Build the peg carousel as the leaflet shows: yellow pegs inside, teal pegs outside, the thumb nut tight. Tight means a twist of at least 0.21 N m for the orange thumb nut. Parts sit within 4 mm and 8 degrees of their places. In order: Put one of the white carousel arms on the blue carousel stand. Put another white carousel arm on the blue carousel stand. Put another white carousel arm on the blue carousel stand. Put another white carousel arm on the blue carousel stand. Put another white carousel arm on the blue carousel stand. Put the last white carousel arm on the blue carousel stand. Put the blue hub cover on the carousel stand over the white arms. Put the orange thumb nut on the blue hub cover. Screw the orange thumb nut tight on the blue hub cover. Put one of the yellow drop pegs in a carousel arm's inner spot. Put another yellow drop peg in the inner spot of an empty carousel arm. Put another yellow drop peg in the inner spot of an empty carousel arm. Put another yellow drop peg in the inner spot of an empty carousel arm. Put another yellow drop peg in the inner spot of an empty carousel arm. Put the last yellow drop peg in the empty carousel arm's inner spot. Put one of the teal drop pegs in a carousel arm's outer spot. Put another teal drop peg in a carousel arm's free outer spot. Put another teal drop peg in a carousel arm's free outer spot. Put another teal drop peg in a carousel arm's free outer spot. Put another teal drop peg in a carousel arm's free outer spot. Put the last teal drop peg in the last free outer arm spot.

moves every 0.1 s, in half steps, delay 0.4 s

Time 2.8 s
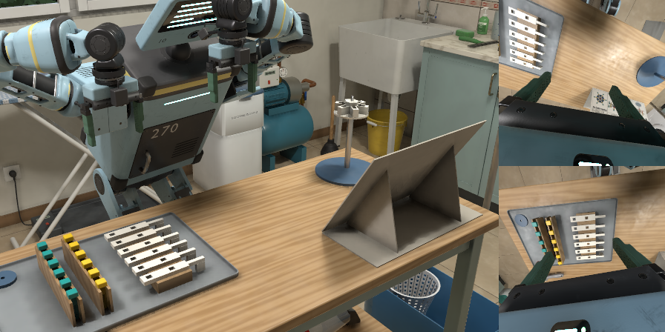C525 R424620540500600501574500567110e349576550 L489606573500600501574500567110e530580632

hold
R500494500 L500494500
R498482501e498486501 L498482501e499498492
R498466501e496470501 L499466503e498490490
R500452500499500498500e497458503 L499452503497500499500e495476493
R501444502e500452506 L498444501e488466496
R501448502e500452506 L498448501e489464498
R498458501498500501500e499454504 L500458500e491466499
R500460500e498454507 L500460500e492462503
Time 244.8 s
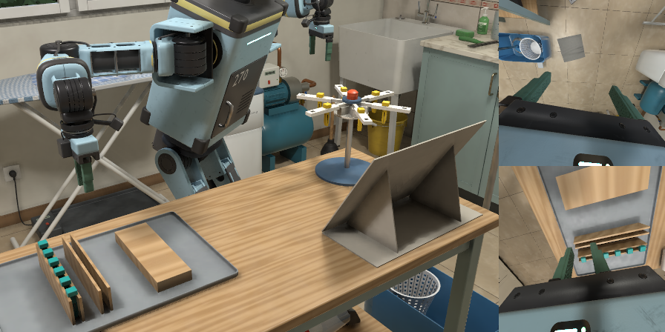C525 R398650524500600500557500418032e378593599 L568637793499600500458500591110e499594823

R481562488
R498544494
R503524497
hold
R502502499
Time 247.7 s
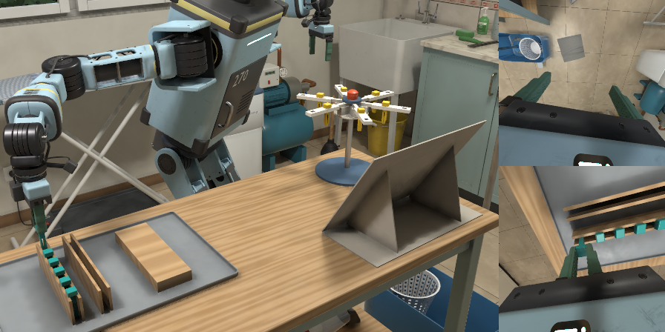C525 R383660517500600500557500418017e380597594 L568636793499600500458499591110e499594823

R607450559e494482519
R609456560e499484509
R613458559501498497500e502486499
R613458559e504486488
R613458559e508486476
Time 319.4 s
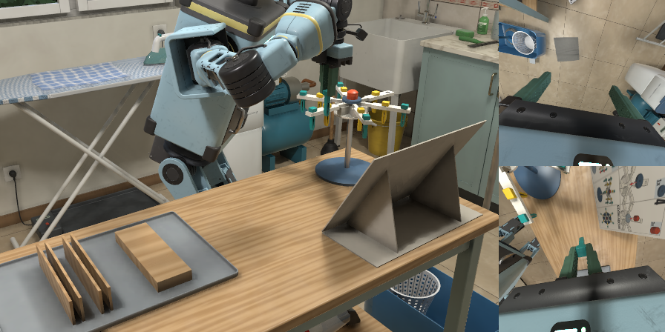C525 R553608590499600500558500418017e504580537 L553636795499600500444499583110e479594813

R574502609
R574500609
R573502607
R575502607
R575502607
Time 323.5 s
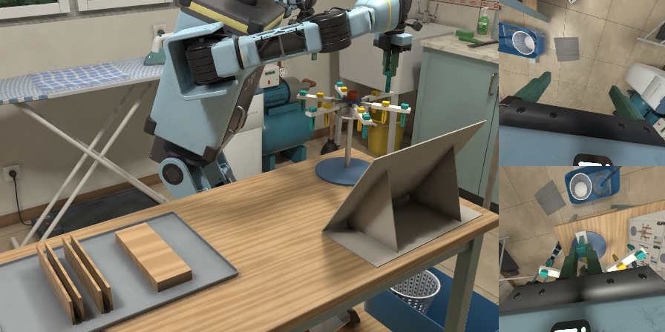C525 R607620669500600500558500418017e553575614 L553636795499600500444500583110e479594813

hold
R500500500
R500502500
R500512500
R502526499
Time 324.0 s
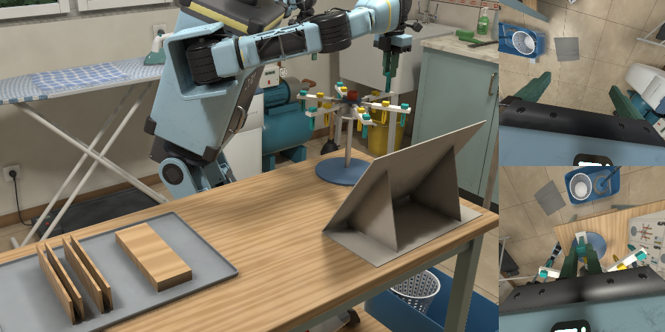C525 R607621669500600500558500418017e553575614 L553636795499600500444500583110e479594813

R500536500
R498542501
R499538503
R499530503
R501520502
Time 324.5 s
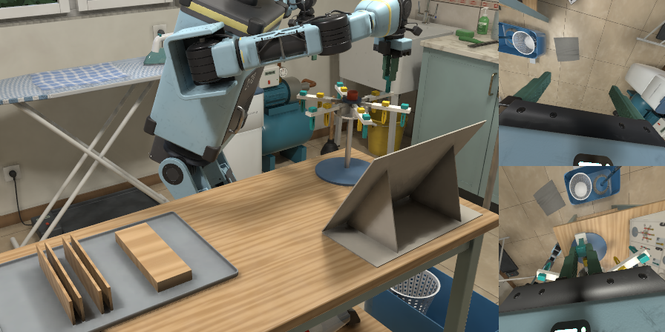C525 R607626669500600500558500418017e553578613 L553637795499600500444500583110e479594813

R500512500500500500515
R499506498500500500512
hold
hold
hold
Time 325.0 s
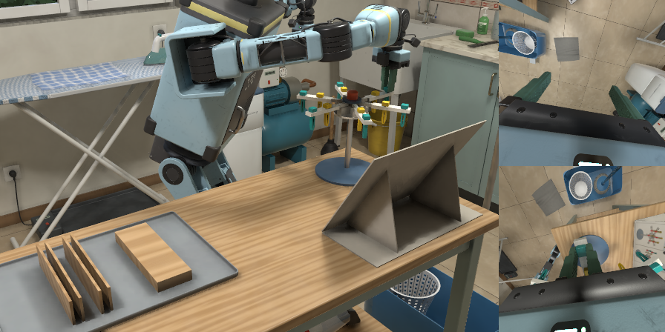C525 R607633669500600500558500419027e554581613 L553636795499600500444500583110e479594813

hold
R500474500
R497446499500500500515
R488424491
R477416483500500500537
R462414471
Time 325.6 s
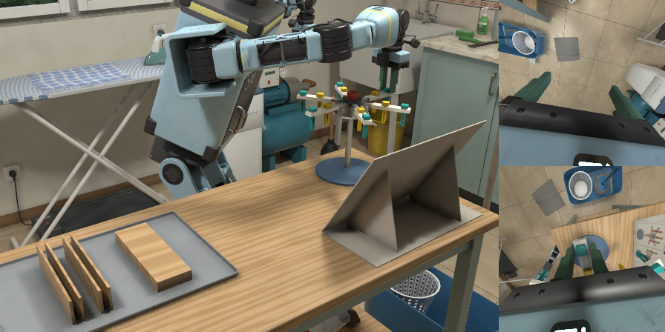C525 R607631669500600500558500418029e554581612 L553637795499600500444499583110e479594813

R452420462501500502540e483450447
R448428457
R449438461500500500525
R459454470
R471468479
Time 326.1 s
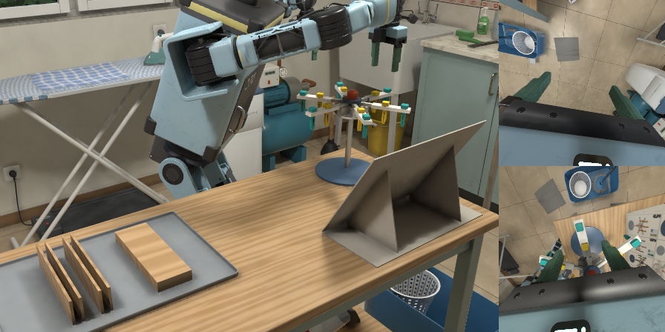C525 R599610663501600500558500418086e551569604 L553637795499600500444500583110e479594813

R485484488499500503500
hold
hold
hold
hold
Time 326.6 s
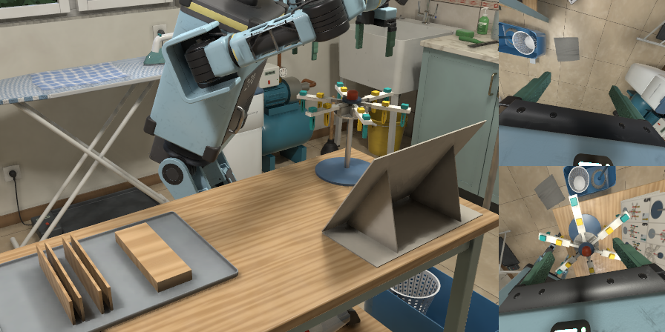C525 R590599656500600500558500418110e546562594 L553636795499600500444500583110e479594813

R500500500
hold
hold
hold
hold
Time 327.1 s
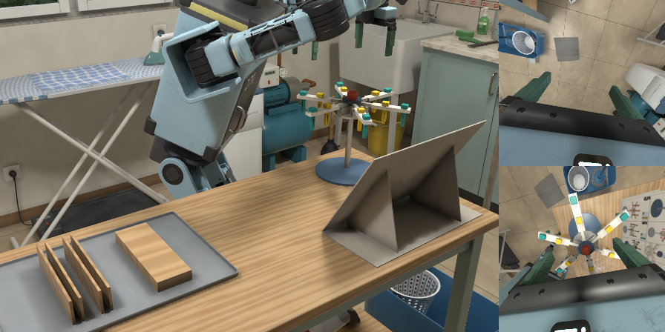C525 R590599656500600500558500418110e547562595 L553636795499600500444500583110e479594813

hold
hold
hold
hold
hold
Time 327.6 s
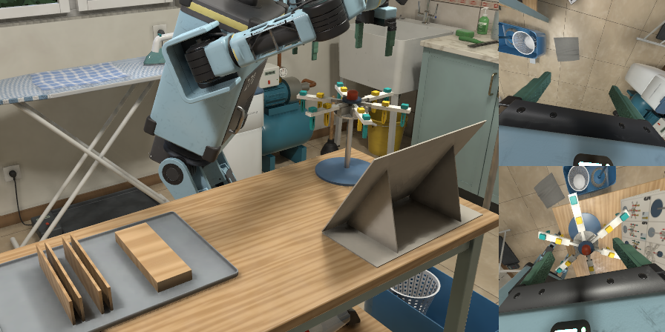C525 R590599656500600500558500418110e547562595 L553636795499600500444499583110e479594813

done
